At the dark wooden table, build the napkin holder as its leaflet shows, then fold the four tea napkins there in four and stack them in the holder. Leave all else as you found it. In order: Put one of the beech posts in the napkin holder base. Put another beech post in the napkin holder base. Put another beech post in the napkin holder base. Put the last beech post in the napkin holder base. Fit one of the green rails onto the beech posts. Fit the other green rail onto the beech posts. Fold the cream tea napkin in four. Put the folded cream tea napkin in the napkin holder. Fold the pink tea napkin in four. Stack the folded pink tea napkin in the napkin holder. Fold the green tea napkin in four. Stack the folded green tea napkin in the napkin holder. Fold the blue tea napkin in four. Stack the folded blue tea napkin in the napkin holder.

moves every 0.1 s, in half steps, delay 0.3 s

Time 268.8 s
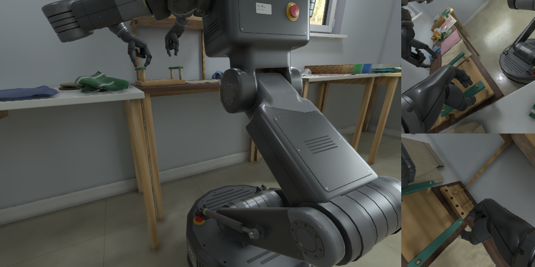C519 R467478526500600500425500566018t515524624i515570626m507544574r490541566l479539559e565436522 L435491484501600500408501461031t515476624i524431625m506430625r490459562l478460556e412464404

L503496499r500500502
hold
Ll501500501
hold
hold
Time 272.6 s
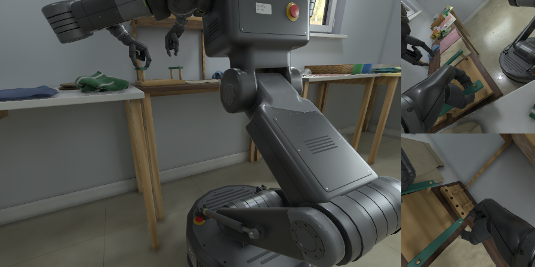C519 R467478526500600500425500566018t515524624i515570626m507544574r490541566l479539559e565436522 L435495484500600499408500460018t515468624i523435625m506437625r490459557l479460552e412465403

L503492499
Lr500499499
hold
hold
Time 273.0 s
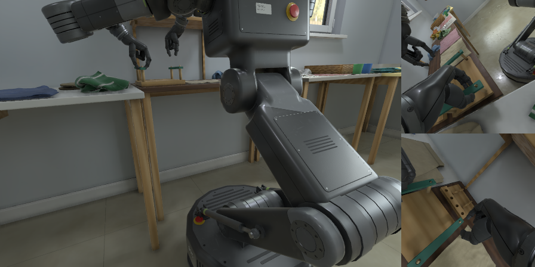C519 R467478526500600500425500566018t515524624i515570626m507544574r490541566l479539559e565436522 L435494484500600499408500460018t516468624i523435625m506436626r490458556l478458551e412465404

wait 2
L503496499
L503498499
hold
L503500499
hold
L503500499
L503500499
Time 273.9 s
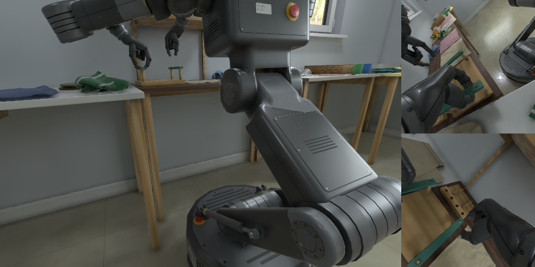C519 R467478526500600500425500566018t515524624i515570626m507544574r490541566l479539559e565436522 L435494484500600499408500460018t515468624i523435625m506436626r490458556l478458551e412465404

hold
hold
hold
hold
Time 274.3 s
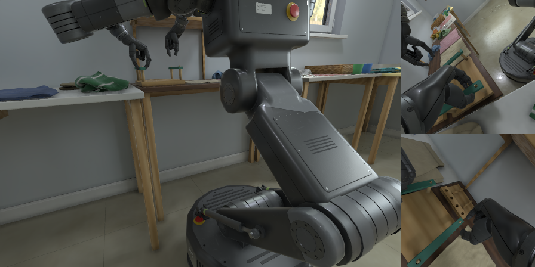C519 R467478526500600500425500566018t515524624i515570626m507544574r490541566l479539559e565436522 L435494484500600499408500460018t515468624i523435625m506436626r490458556l478458551e412465404

Lt500494498i500503499m500504498
Lt500501500i500501500m500501500
Li500499500m500499500
Lt500501500i500498500m500498500
Lt500501500i500497500m500497500
Lt500502500i500497500m500497500
Lt500503500m500497500
Lt500503500m500497500r500500503l500501503
Lt500503500r500501503
Lr500502507l501502506
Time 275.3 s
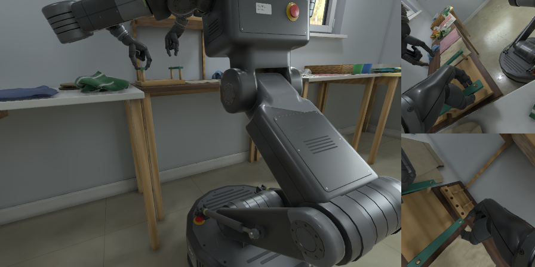C519 R467478526500600500424500566018t515524624i515570626m507544574r490541566l479539559e565436522 L435495484500600499408500460025t515472624i524432625m506433626r490458556l478458551e412465404

Li500500501r500500504
Lr500500503l500500503
L503492499r500500502l500500502
L503486499r500500502
